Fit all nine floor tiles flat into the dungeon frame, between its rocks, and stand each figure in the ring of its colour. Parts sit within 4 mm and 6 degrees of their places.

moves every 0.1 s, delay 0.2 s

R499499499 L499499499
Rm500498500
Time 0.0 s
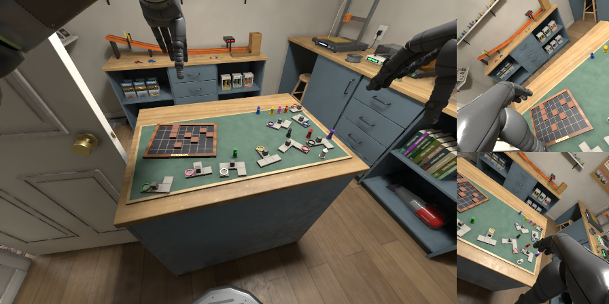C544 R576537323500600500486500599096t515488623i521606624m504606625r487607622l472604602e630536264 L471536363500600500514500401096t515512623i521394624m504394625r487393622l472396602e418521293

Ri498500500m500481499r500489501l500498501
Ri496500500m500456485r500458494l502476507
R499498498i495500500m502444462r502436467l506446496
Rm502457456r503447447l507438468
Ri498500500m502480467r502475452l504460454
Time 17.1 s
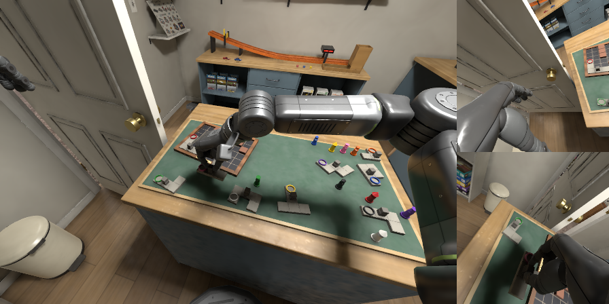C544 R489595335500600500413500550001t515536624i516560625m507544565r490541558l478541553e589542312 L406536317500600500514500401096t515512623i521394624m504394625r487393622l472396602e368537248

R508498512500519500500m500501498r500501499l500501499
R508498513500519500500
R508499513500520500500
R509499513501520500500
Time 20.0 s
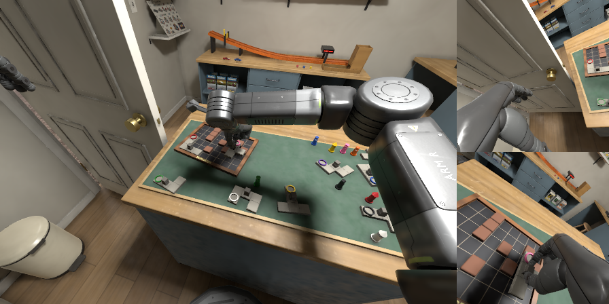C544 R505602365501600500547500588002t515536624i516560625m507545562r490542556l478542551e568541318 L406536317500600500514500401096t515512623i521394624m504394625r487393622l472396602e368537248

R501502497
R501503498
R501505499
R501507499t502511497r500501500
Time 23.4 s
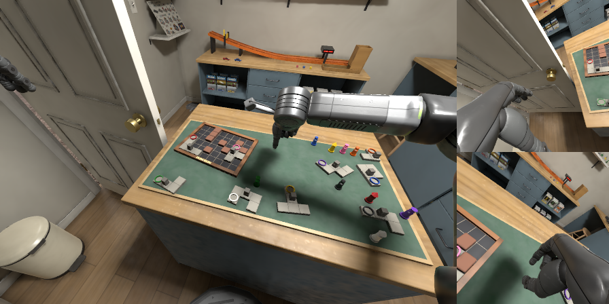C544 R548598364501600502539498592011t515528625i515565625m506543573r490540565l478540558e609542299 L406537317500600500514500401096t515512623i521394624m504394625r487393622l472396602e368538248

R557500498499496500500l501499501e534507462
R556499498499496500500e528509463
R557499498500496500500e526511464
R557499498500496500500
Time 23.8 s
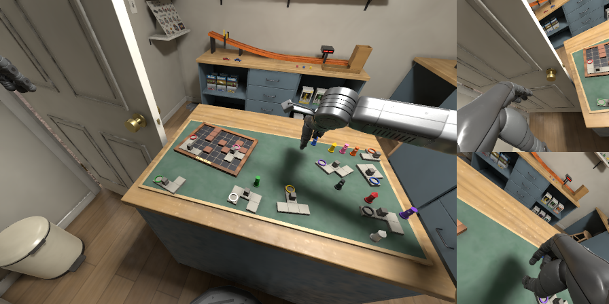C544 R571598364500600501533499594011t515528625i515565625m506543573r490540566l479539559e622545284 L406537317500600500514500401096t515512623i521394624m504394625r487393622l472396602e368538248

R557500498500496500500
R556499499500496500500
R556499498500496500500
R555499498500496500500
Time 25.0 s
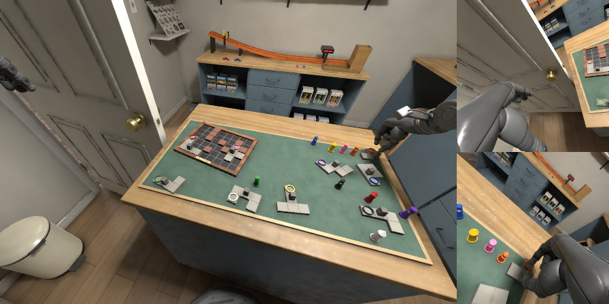C544 R636600362499600500517500598011t515528625i515565625m506543573r490540566l479539560e634554260 L406536317500600500514500401096t515512623i521394624m504394625r487393622l472396602e367537248

hold
hold
R499499499
hold
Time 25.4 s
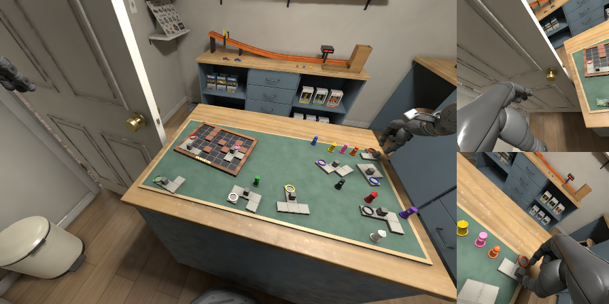C544 R638601362500600500517500599011t515528625i515565625m506543573r490540566l479539560e634554260 L406536317500600500514500401096t515512623i521394624m504394625r487393622l472396602e368537248

R497499499
hold
hold
hold
R499504501
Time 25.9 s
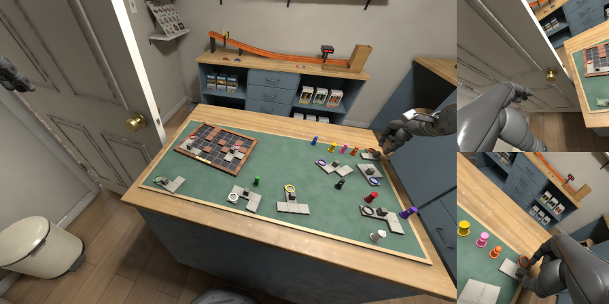C544 R638601362500600500517500599011t515528625i515565625m506543573r490540566l479539560e634554260 L406536317500600500514500401096t515512623i521394624m504394625r487393622l472396602e368537248

R498510501
R498514501
R499514500t500504499i500498500
R500511500t500506500i500496501
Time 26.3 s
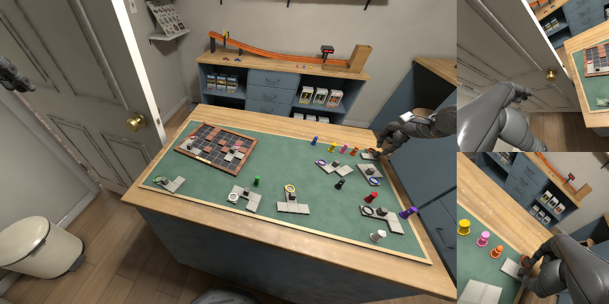C544 R637605362500600500517500599011t515528625i515565625m506543573r490540566l479539560e634554260 L406536317500600500514500401096t515512623i521394624m504394625r487393622l472396602e368537248

R500506499i500496500
R499502499i500495500
Rt500505500i501494500m500500501
R499499500t500502499i500498499
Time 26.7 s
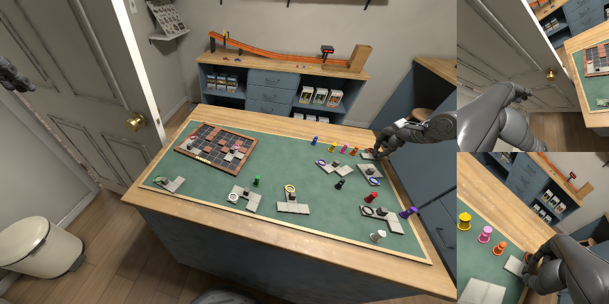C544 R637608362500600500517500599004t515533625i516562626m506543574r490540566l479539560e634555261 L406536317500600500514500401096t515512623i521394624m504394625r487393622l472396602e368537248

Rt500506498i501494498m500500499r500500499l500500499
Rt501511496i502490496m500500497r500500497l500500497
Rt501514496i502488496l501500497
Rt501513496m500500497r500500497
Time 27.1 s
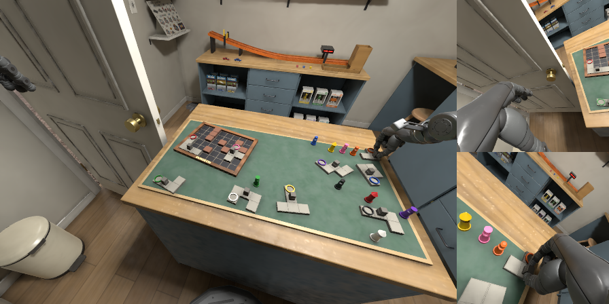C544 R637609363500600500517500599002t515534624i516560625m506543573r490540565l479539559e634555261 L406536317500600500514500401096t515512623i521394624m504394625r487393622l472396602e368537248

Ri501488496m500500497r500500497l501501497
Rm500500497
Rm500500497r500500497
R500498500m500500497r500500497l500500498
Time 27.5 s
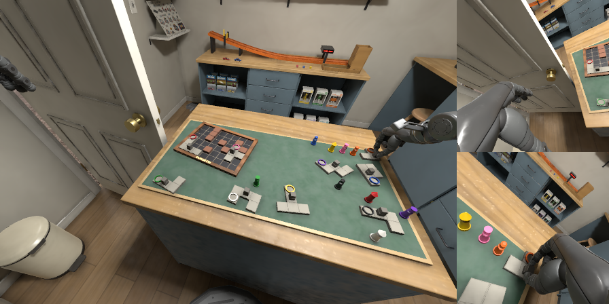C544 R637609363500600500517500599001t515535624i516560625m506544569r491540561l479540555e634555261 L406536317500600500514500401096t515512623i521394624m504394625r487393622l472396602e368537248

hold
Rm500500497r499501497l500500498
hold
Rm500500497l500501499
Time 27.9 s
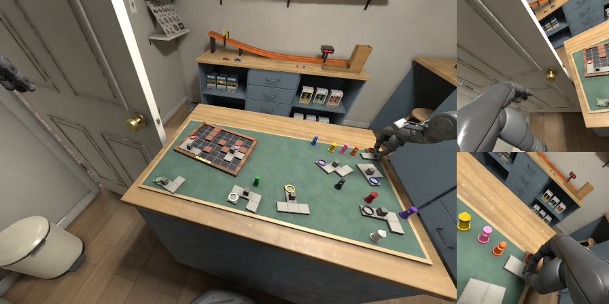C544 R637608363500600500517500599001t515535624i516560625m506544566r491540558l479540553e634555261 L406536317500600500514500401096t515512623i521394624m504394625r487393622l472396602e368537248

R499491499
R499477499
R495463500m500501499r500502499l500501499
R488454499
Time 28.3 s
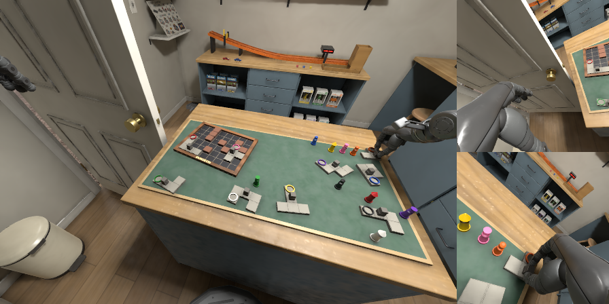C544 R637605363500600500517500599002t515535624i516560625m506544564r490541557l479541552e634554260 L406536317500600500514500401096t515512623i521394624m504394625r487393622l472396602e368537248

R474459499500501500500
R458475499500503500500
R446493499500503500500e498494506 Le501500500
R441499498500503500500e497493509
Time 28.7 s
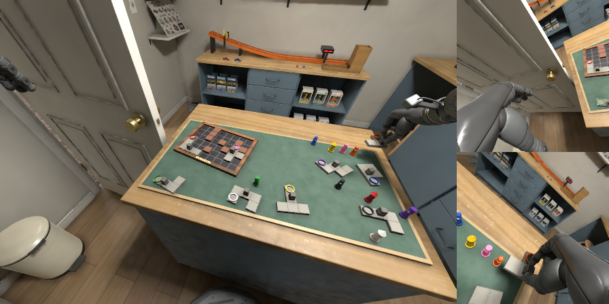C544 R628590362499600500519500598002t515535624i516560625m506545563r490543556l478542551e633553261 L406536317500600500514500401096t515512623i521394624m504394625r487393622l472396602e368537248

R440499498500503500500e495493513
R441500498499504500500e493493518
R442500498499504500500e490491522
R442499498500503500500e488489525
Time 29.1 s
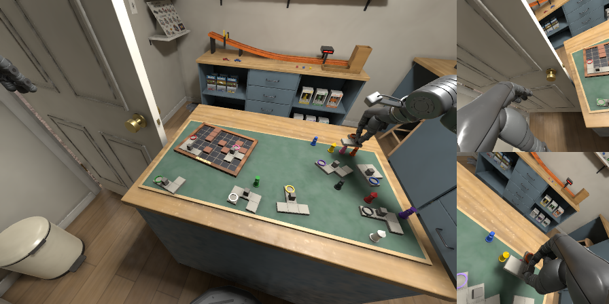C544 R605591362500600500523500597002t515535624i516560625m506545563r490543556l478542551e632550266 L406537317500600500514500401096t515512623i521394624m504394625r487393622l472396602e368538248

R442499498500503500500e486489528
R441498498500503501500e483488531
R442498499500504501500e480487533
R441498498500504501500e475485536
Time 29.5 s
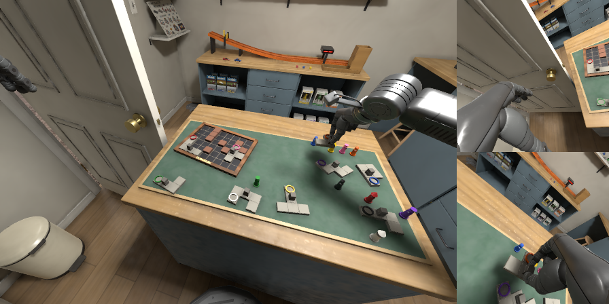C544 R582590361500600500528500596002t515535624i516560625m506545563r490543556l478542551e627545277 L406536317500600500514500401096t515512623i521394624m504394625r487393622l472396602e368538248

R441499498500503500500e470485538
R442499498500503500500e467485537
R442499498500503500500
R443499498500504500500
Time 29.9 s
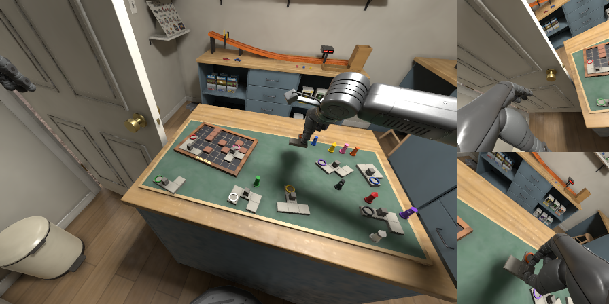C544 R558590361500600500532500595002t515535624i516560625m506545563r490543556l478542551e615540292 L406537317500600500514500401096t515512623i521394624m504394625r487393622l472396602e368538248

R443499498500503501500
R443499498500503501500e454491531
R443499497500503500500e449490529
R443498498500504500500e447492526
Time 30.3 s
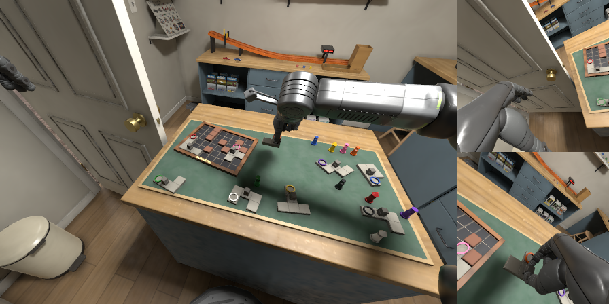C544 R535590360499600500537500593002t515535624i516560625m506545563r490543556l478542551e599536305 L406536317500600500514500401096t515512623i521394624m504394625r487393622l472396602e368538248

R442499497500504501500e446496523
R443500498500503501500e445498519
R444502498500503500500e445500515
R444506498500503500500e443503512 L502499499
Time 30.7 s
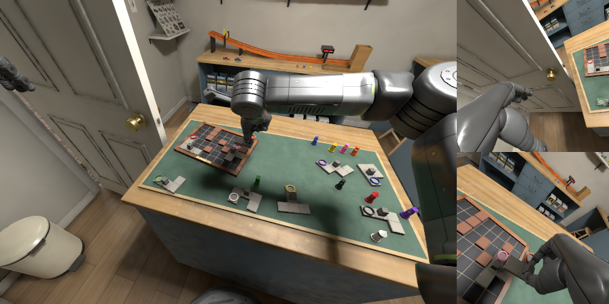C544 R512590360499600500542501591002t515535624i516560625m506545563r490543556l478542551e578533314 L406536317500600500514500401096t515512623i521394624m504394625r487393622l472396602e368538248

R448511498500503500500e446506508
R454518498501503501500
R467522498
R482523498
